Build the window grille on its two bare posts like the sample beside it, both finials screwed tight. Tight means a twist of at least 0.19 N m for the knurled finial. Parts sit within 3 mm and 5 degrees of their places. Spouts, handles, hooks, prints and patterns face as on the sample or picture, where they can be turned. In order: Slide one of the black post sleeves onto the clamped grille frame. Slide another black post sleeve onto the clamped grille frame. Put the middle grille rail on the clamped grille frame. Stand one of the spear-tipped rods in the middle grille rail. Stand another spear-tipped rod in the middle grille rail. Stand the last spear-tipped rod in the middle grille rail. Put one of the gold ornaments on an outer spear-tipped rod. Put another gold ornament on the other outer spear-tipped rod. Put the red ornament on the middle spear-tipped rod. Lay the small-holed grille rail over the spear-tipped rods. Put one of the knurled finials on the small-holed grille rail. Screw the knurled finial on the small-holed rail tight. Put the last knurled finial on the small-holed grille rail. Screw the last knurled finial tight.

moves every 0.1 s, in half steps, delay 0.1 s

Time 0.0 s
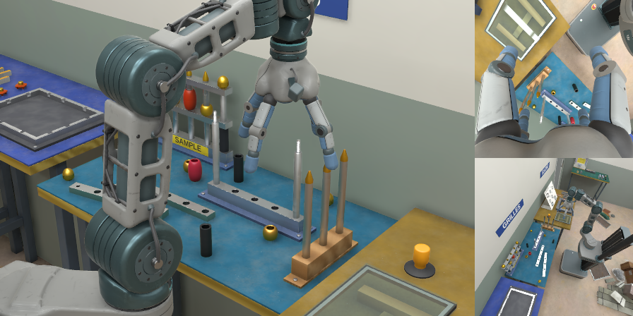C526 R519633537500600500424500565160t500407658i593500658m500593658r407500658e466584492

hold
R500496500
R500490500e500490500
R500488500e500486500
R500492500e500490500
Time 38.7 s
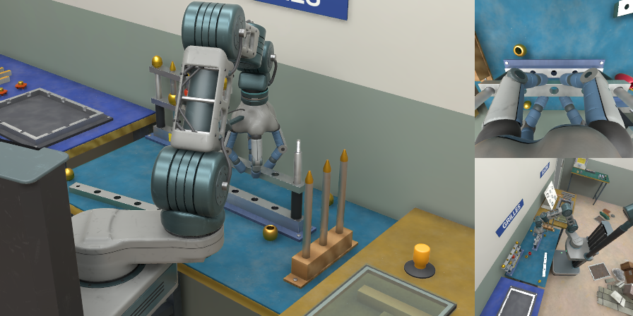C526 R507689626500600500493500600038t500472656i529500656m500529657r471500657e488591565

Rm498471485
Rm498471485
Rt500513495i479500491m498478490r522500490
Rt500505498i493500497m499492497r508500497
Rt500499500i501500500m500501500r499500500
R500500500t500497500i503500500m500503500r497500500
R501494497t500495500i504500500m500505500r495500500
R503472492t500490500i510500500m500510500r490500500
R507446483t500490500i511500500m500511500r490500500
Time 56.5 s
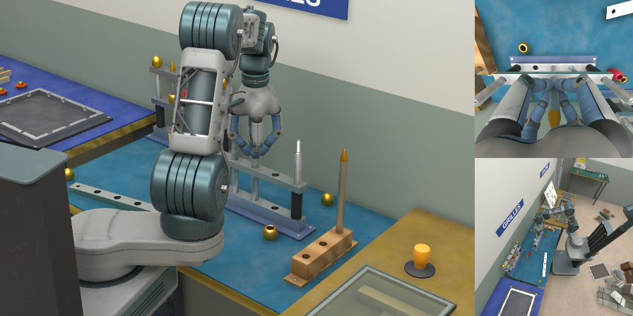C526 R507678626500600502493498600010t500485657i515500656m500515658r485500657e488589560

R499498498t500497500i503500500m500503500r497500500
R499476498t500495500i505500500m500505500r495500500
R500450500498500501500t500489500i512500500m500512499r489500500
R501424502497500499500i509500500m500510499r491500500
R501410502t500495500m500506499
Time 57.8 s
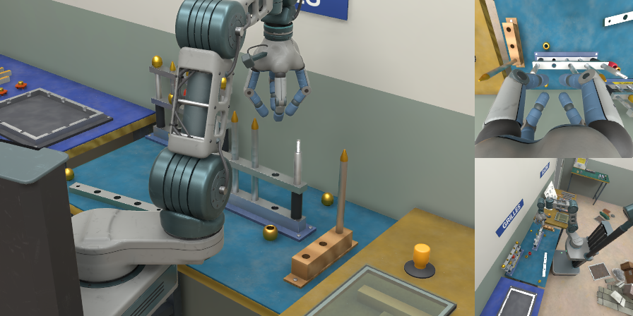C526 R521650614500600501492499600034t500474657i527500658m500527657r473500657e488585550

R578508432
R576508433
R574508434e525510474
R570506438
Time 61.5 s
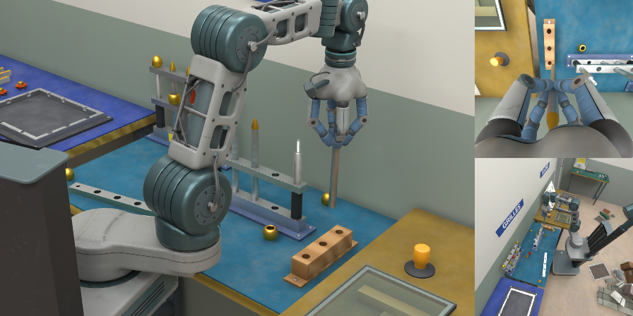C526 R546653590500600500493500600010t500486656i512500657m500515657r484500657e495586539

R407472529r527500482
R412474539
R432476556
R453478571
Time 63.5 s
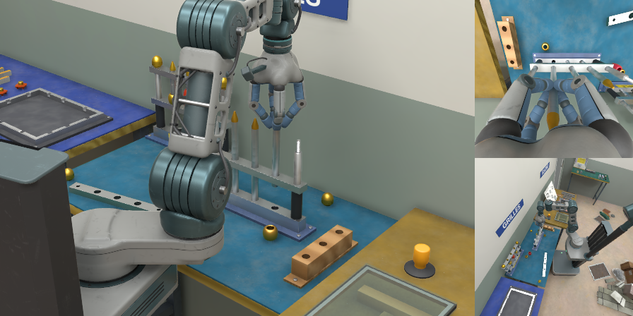C526 R519659617500600500492500600009t500486656i512500657m500515657r484500657e488585552

R499566498e506510499
R499560498e509512504
R499552498
R500544500
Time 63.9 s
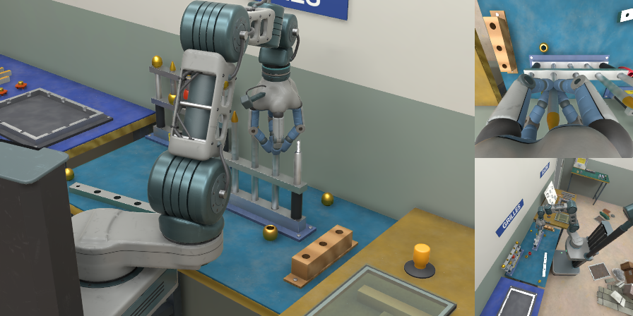C526 R518673616501600501492499600009t500486656i512500657m500515657r484500657e489587552

R500532500
R500522500
hold
hold
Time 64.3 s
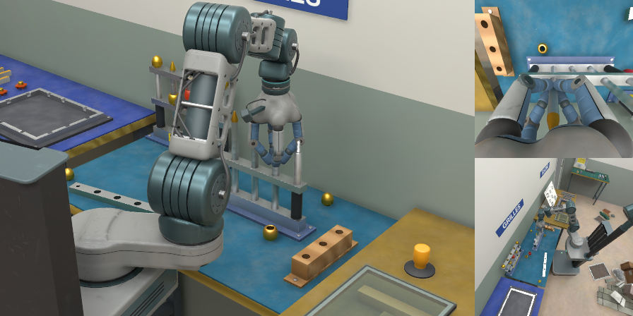C526 R518679616501600501492499600009t500486656i512500657m500515657r484500657e490588554

R500504500
hold
Rt500512493i479500487m500479487r521500487
Rt500504498i493500496m500492496r508500496
R500502500t500499500i501500500m500501500r499500500
R500500500t500497500i503500500m500503500r497500500
R500496500t500495500i505500500m500505500r495500500
R502474499t500489500i513500500m500510500r489500500
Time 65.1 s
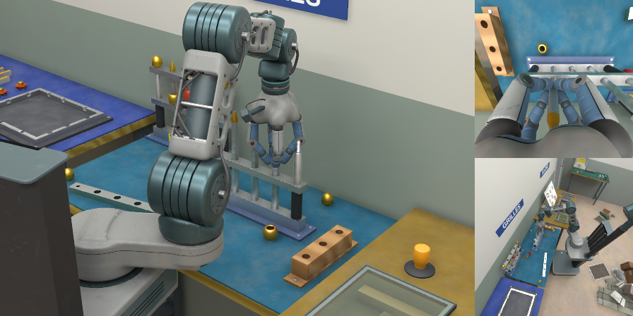C526 R518679616501600501492499600015t500483656i515500657m500517657r481500657e490588554

R503446501498500501500t500491501r492500500
R503422501i508500500r496500500
R500408500498500501500t500494500i507500500m500507500r495500500
R498406496t500491500i509500500m500509500r493500500
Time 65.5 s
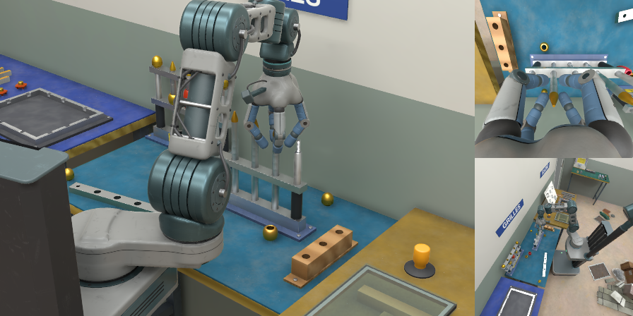C526 R519666616500600501492499600034t500474657i526500657m500526657r473500657e489587552

R495412494502500499500i507500500m500507500
R479438486508500494500
R465468475513500489500
R454508465515500486500
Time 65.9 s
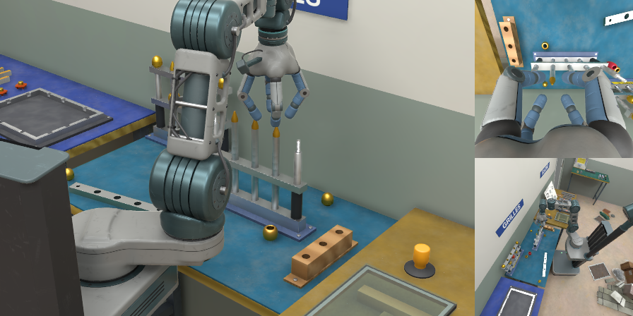C526 R516651614503600505492495600050t500465657i534500657m500534657r466500657e486584547

R450544462517500485500
R462572463517500485500
R479584466513500487500
R497594472511500490500
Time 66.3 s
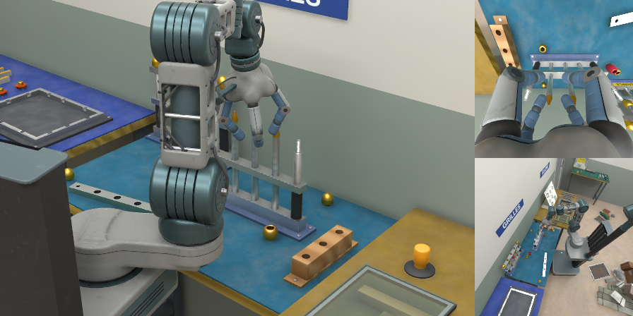C526 R507661607515597517491484598050t500465657i534500657m500534657r466500657e479581530

R511598477510500493500
R518598478509500496500
R521598480507500496500
R526598485505500497500e517512538
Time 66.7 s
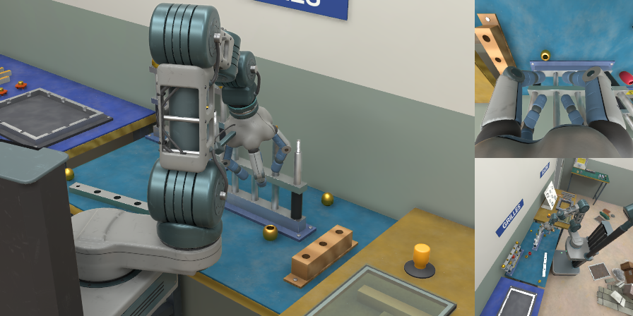C526 R510682602520595523490478597050t500465657i534500657m500534657r466500657e479581528

R525592487503500496500e520516548
R521578487503500496500e520518544
R516560492
R510534497
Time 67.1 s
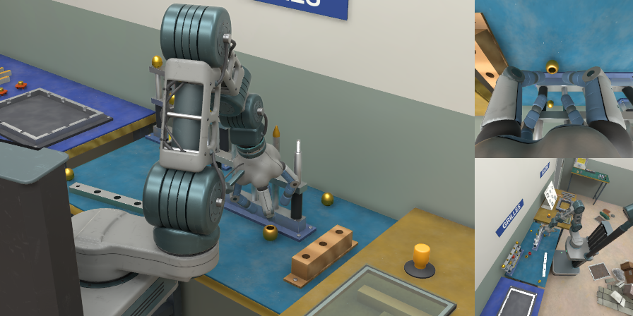C526 R515700600522594525490476597050t500465657i534500657m500534657r466500657e482584537

R504512500
hold
hold
R499518498
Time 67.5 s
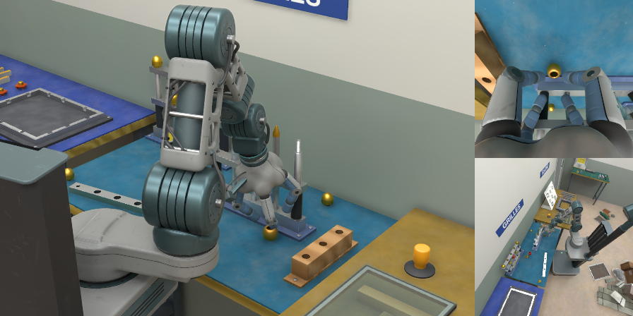C526 R516703599522594526490476597050t500465657i534500657m500534657r466500657e484586540

R499538498
R499546498
R497542499t500504500i495500500m500495500r504500500
R497534499
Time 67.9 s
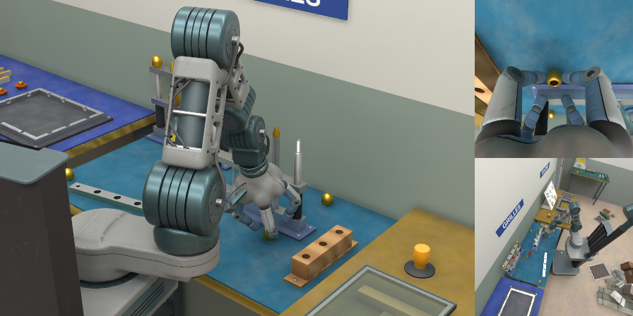C526 R515710599522594525490476597050t500465657i534500657m500534657r466500657e486588546

R499524498t500504500
R500512500t500504500i495500500m500495500r504500500
Rt500504500i495500500m500495500
R500500500t500504500i495500500r504500500
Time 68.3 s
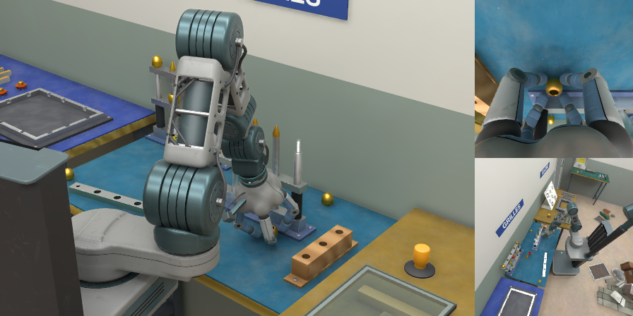C526 R515714599522594526490476597038t500471657i528500657m500528657r471500657e487590550

Rt500504500i495500500m500495500r504500500
Rt500504500i495500500m500495500
Rt500504500i495500500m500495500r504500500
Rt500502499i496500498m500496498r503500499
Rt500508496i487500493m500487493r513500494
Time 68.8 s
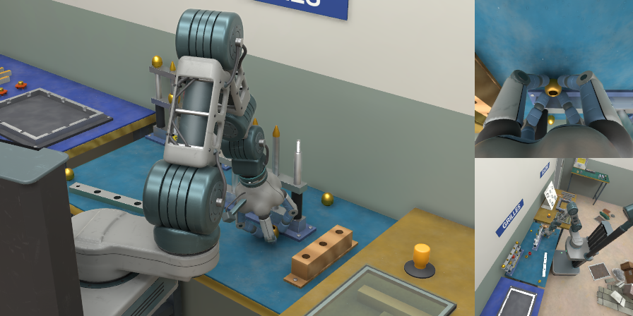C526 R515714599522594526490476597029t500475658i523500658m500523658r474500657e487590550

R500496500t500513493i479500488m500479488r521500489
R500472500t500515493i477500488m500477488r523500488
R500444500t500514493i478500488
R500422500
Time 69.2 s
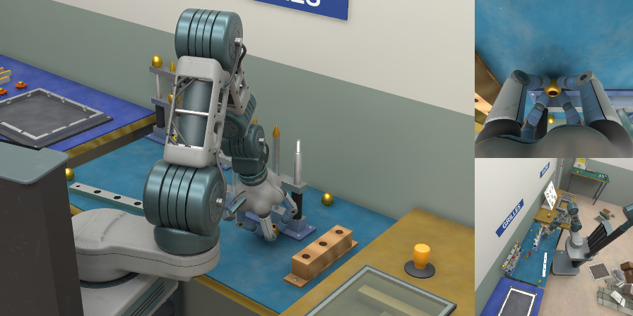C526 R515712599522594526490476597026t500477656i521500656m500521656r476500656e487589548

R501410502
R500402504t500513494
R501398506
R503398505
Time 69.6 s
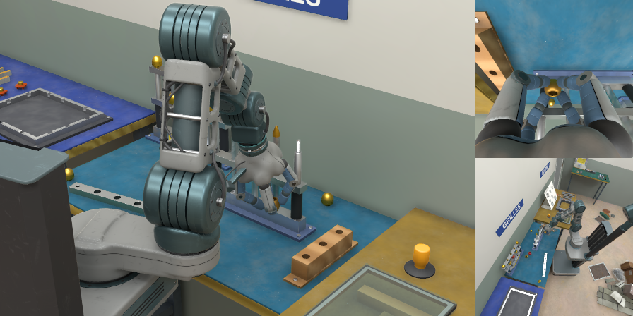C526 R515694599522594526490476596025t500477656i521500656m500521656r476500656e482583534

R503398505
R501398506
R502400508500500500500
R504404518
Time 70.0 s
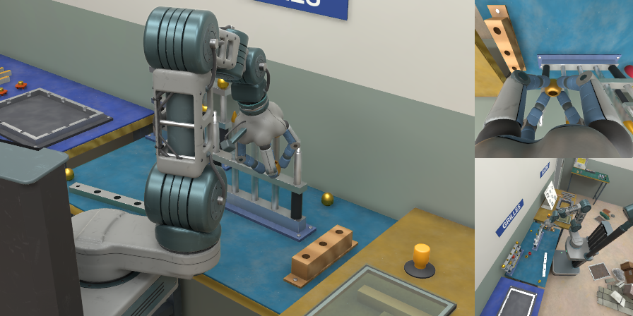C526 R515672600522594526490476596025t500477656i521500656m500521656r476500656e478581522

R505412529
R507430546
R511452557
R512476561
